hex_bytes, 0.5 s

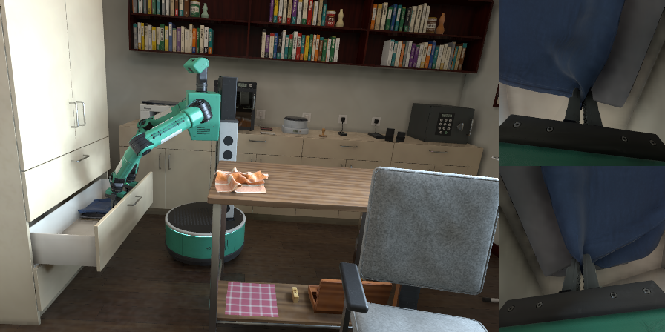R -786 833 2094, -19 98 1, -98 -19 2, 6. L -792 830 1885, -20 98 1, 98 20 -1, 7. Base. Camera 909, 2 26 97, 100 -6 0

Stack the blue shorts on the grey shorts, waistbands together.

8027768338C780D800F4F80288483473D7F1801F3D800800800
